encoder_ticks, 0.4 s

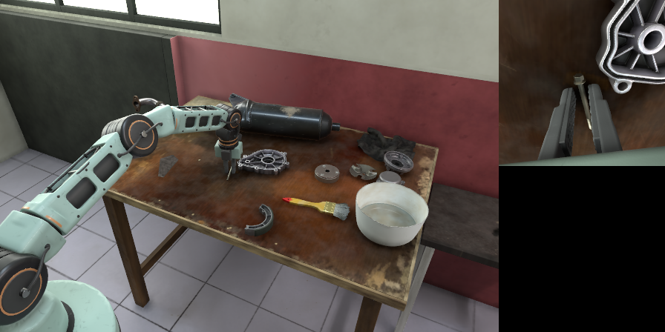R joints 39 73 -27 41 27 70 151, 539 -563 -8, 0 -1 -100, -48 -88 1, 15. Torso joints 36. Camera -526 -316 787, 79 -24 -57, -30 -95 -1
2491,2878,1741,2518,2359,2841,3765,15,36

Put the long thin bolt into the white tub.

2491,2880,1740,2519,2358,2839,3765,0,36
